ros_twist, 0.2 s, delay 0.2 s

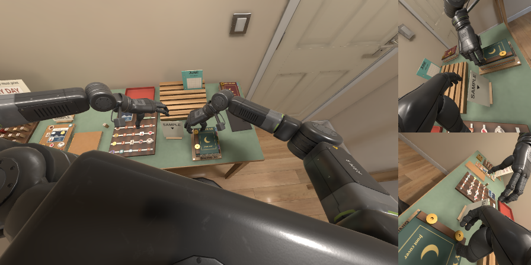R 356 126 93, 1 -1 -100, -35 94 -1, 36, tips 15 22 124, 24 72 125, 6 72 125, -10 40 66, -22 39 60. L 308 314 163, 0 0 -100, -73 68 0, 96, tips 15 23 117, 21 -117 118, 4 -118 119, -13 -118 115, -28 -115 94. Base. Head 17 62. Camera 53 21 669, 45 14 -88, 29 -96 0

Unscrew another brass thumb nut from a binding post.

right_twist: {linear: {x: 0.000, y: 0.000, z: 0.012}, angular: {x: 0.03, y: 0.00, z: -0.84}}
right_gripper: {position: 0.036}
right_thumb: {thumb_x: 0.000, thumb_y: 0.000, thumb_z: 0.000}
right_index: {index_x: 0.000, index_y: 0.000, index_z: 0.000}
right_middle: {middle_x: 0.000, middle_y: 0.000, middle_z: 0.000}
right_ring: {ring_x: 0.000, ring_y: 0.000, ring_z: 0.000}
right_little: {little_x: 0.000, little_y: 0.000, little_z: 0.000}
left_twist: {linear: {x: -0.002, y: 0.002, z: 0.000}, angular: {x: 0.00, y: 0.00, z: 0.00}}
left_gripper: {position: 0.096}
left_thumb: {thumb_x: 0.000, thumb_y: 0.000, thumb_z: 0.000}
left_index: {index_x: 0.000, index_y: 0.000, index_z: 0.000}
left_middle: {middle_x: 0.000, middle_y: 0.000, middle_z: 0.000}
left_ring: {ring_x: 0.000, ring_y: 0.000, ring_z: 0.000}
left_little: {little_x: 0.000, little_y: 0.000, little_z: 0.000}
cmd_vel: {linear: {x: 0.000, y: 0.000}, angular: {z: 0.00}}
head: {pan: 0.00, tilt: 0.00}
